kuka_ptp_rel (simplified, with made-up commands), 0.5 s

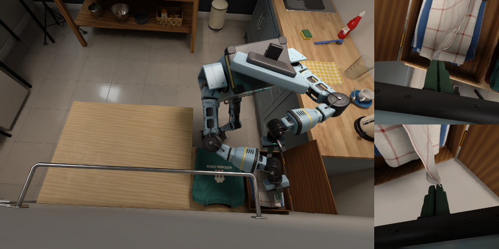R joints 97 19 -65 78 40 -68 -114, 719 -73 164, 70 18 -69, 6 95 31, 2. L joints 130 10 -103 105 79 -85 78, 482 3 155, 38 11 -92, -25 -94 -22, 2. Torso joints 421. Base. Camera 609 -578 1131, -39 14 -91, 27 96 4

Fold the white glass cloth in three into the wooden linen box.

R: PTP_REL {A1 3.11, A2 -5.68, A3 0.44, A4 -5.83, A5 -0.06, A6 1.80, A7 -1.34}
R: GRIP(0.0)
L: PTP_REL {A1 2.34, A2 7.54, A3 2.19, A4 2.12, A5 2.54, A6 -0.94, A7 -6.03}
L: GRIP(0.0)
